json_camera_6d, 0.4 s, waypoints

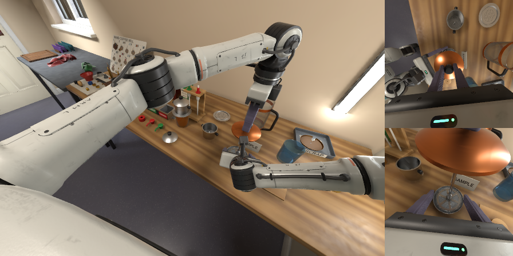R 196 112 613, 24 -5 97, 95 22 -23, 95. L 196 -11 493, 0 72 70, 54 -59 60, 29. Base. Camera 531, 0 -71 -70
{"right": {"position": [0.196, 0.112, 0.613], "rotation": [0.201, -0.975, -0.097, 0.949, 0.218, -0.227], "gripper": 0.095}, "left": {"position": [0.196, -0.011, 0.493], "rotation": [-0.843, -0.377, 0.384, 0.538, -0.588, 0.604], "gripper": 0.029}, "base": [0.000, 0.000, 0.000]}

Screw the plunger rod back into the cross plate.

{"right": {"position": [0.196, 0.114, 0.614], "rotation": [0.206, -0.974, -0.092, 0.949, 0.222, -0.225], "gripper": 0.084}, "left": {"position": [0.196, -0.011, 0.493], "rotation": [-0.567, -0.577, 0.588, 0.824, -0.396, 0.406], "gripper": 0.015}, "base": [0.000, 0.000, 0.000]}
